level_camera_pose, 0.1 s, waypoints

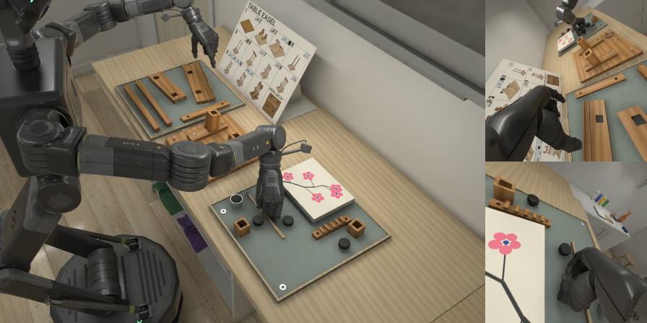R 92 1013 824, 1 100 0, 1 0 -100, 4, tips 18 32 107, 18 60 108, 6 43 75, -10 40 66, -21 39 60. L -141 874 1420, 0 100 0, -72 0 69, 56, tips 15 2 124, 15 -95 125, 6 -44 74, -10 -40 66, -22 -39 60. Base. Camera 1887, 0 70 71, 100 0 0
R523753456501600500501500400004t500500500i500500500m500500500r500500500l500500500 L465719605500600500428500569056t500500500i500500500m500500500r500500500l500500500 B500500500

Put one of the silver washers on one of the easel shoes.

R523754456500600499503499400000t500504500i501494500m500501500 L465719605500600500428500570056t501500500i500499500m500500501l501500500
